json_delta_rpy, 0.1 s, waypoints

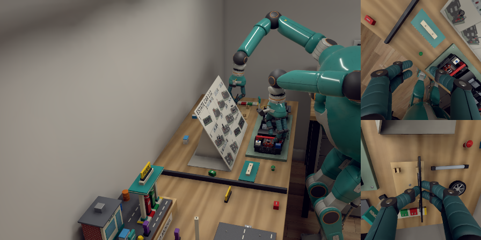R 506 -253 885, 9 -2 -100, 97 -24 10, 0, tips 0 -8 144, 12 7 146, -12 6 146. L 391 283 971, 0 0 -100, 42 -91 0, 34, tips 0 26 145, 12 -25 146, -12 -25 147. Base. Camera 640 1535 1688, 8 -89 -46, -100 -6 -6

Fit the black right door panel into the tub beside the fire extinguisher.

{"right": {"position": {"x": -8.0, "y": 6.0, "z": 64.3}, "rotation": {"roll": 0.1, "pitch": -0.4, "yaw": -0.5}, "thumb": {"thumb_x": 0.0, "thumb_y": 23.4, "thumb_z": -13.6}, "index": {"index_x": 0.0, "index_y": -18.4, "index_z": -9.4}, "middle": {"middle_x": 0.0, "middle_y": -19.9, "middle_z": -9.7}}, "left": {"position": {"x": 0.0, "y": -0.3, "z": 0.2}, "thumb": {"thumb_x": 0.0, "thumb_y": 0.3, "thumb_z": 0.1}, "index": {"index_x": 0.0, "index_y": 0.4, "index_z": -0.3}, "middle": {"middle_x": 0.0, "middle_y": 0.1, "middle_z": 0.1}}, "base": {"forward": 0.1, "left": 0.0, "turn_left": 0.0}}
